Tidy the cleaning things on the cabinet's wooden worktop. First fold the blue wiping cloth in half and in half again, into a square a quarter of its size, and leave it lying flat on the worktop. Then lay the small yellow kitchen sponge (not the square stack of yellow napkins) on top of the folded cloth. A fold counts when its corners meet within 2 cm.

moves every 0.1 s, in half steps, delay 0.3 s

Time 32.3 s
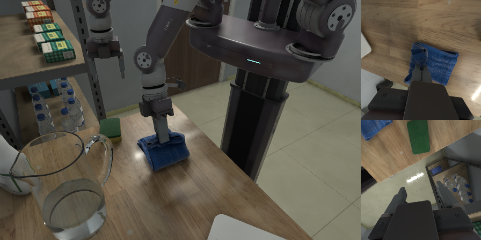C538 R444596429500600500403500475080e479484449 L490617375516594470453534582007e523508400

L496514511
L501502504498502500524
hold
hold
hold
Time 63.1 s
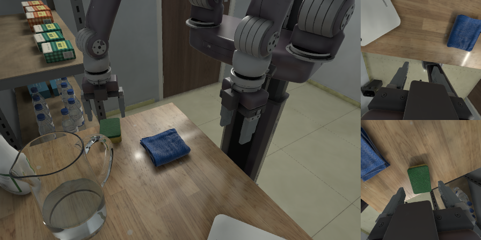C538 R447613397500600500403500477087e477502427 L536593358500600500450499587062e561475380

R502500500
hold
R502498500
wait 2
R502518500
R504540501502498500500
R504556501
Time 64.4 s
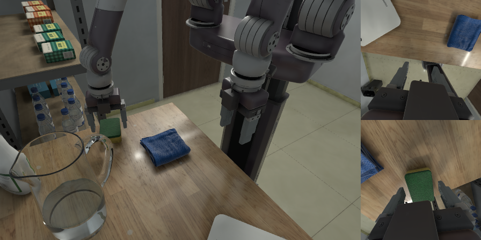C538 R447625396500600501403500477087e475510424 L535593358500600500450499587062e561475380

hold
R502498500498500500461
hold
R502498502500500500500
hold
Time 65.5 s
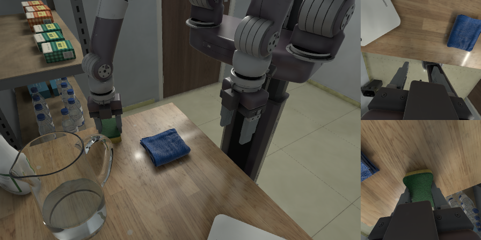C538 R447628396500600500403500476050e474514424 L536593358500600500450499587062e561475380

R537446487
R535458489
R522476492
R509492498
hold
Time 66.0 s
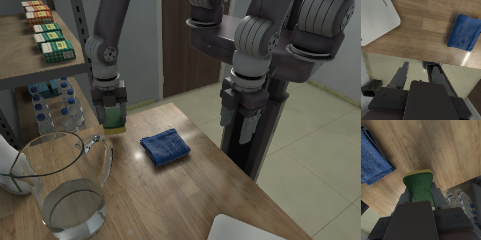C538 R453615394499600500403499477050e480503425 L536593358500600500450499587062e561475380

hold
R502498502
hold
hold
R502498502
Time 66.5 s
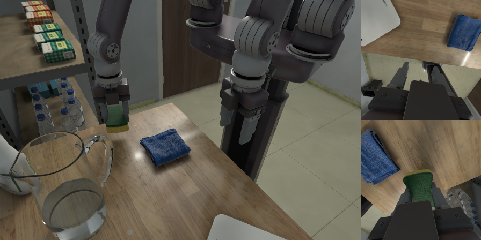C538 R455614393500600500403500476050e482501424 L535593358500600500450499587062e561475380

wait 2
R522496494500496500500
R544494486500490500500
R566492479498482500500
R579492473498478500500
R588492471500476500500
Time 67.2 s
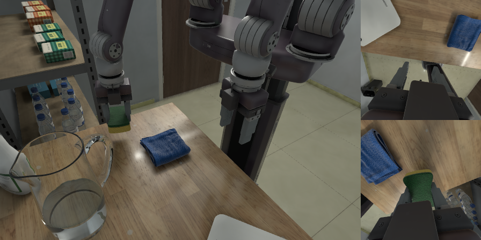C538 R458613392500600500403500475050e482500424 L535593358500600500450499587062e561475380

R592494470500476498500
R590504469500476498500
R583518472498478500500
R563536480498486500500
R541548488
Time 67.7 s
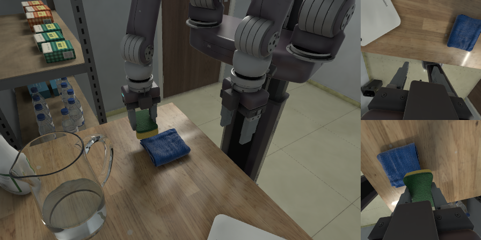C538 R479612385500600500410500456050e494497419 L536593358500600500450499587062e561475380

R524544495
R515534499500500498534
R508516500
hold
hold
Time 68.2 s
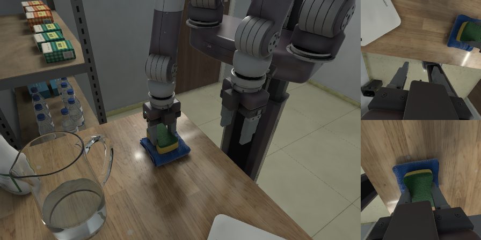C538 R491622381500600500414500448050e502503413 L536593358500600500450499587062e561475380

hold
hold
hold
R500498502
hold
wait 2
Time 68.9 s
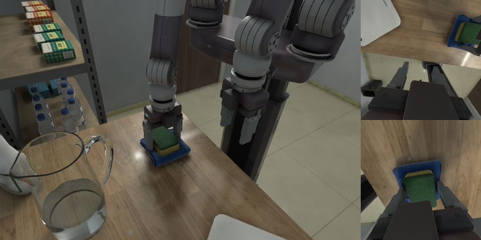C538 R492623381500600500414500448084e502505412 L536593358500600500450499587062e561475380

R502474502
R499448504
R491424514
R481414531500500502500
R469418551
R458430567
R455442568
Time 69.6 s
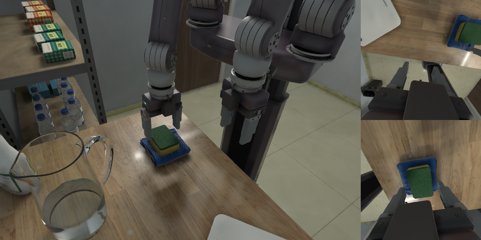C538 R490612382500600500414500448084e503498416 L536593358500600501450499587062e561475380

R461452563
R469464551
R478474536
R488484520
hold
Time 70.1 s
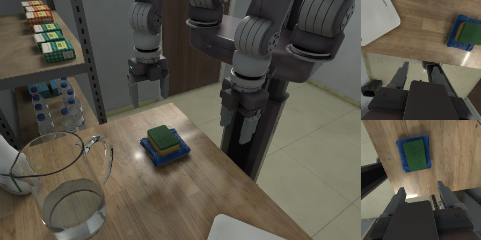C538 R480596398500600499414499448084e500482431 L536593358500600500450499587062e561475380

hold
hold
hold
hold
hold
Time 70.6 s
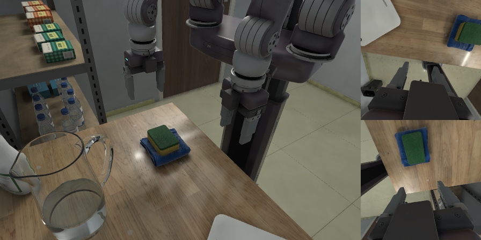C538 R478594401500600500414500448084e499480435 L536593358500600500450499587062e561475380

hold
hold
hold
hold
hold
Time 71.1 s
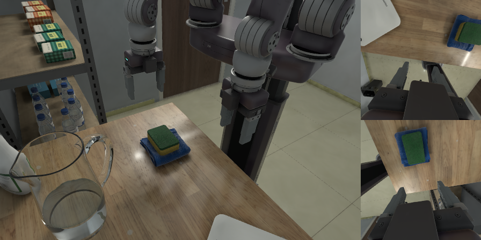C538 R478594401500600500414500448084e499480435 L536593358500600500450499587062e561475380

hold
hold
hold
hold
hold
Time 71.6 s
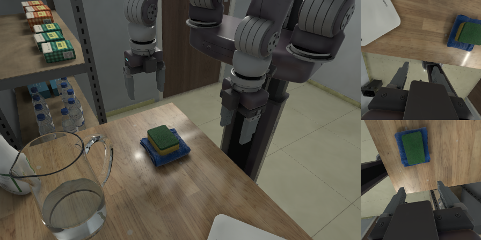C538 R478594401500600500414500448084e499480435 L536593358500600500450499587062e561475380

done
